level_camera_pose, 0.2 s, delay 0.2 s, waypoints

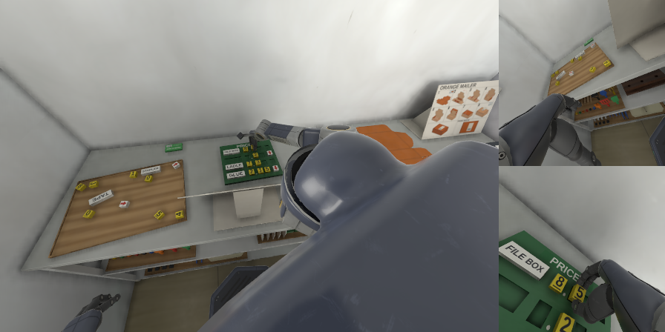R 24 668 660, 0 100 0, -22 0 98, 25, tips 15 28 124, 23 68 125, 6 67 125, -10 43 56, -22 42 51. L -326 553 -60, 0 100 0, 46 0 -89, 96, tips 15 12 123, 21 -106 124, 4 -106 125, -13 -107 122, -28 -104 102. Base. Head -47 52. Camera 706, 0 79 61, 100 0 0
R506667415500600500478500598025t500500500i500500500m500500500r500500500l500500500 L419638235500600500546500411096t500500500i500500500m500500500r500500500l500500500 B500500500 E500500

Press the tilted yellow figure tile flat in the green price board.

R506669415500600500477500597010t501518495i499491498m500491497l501499500
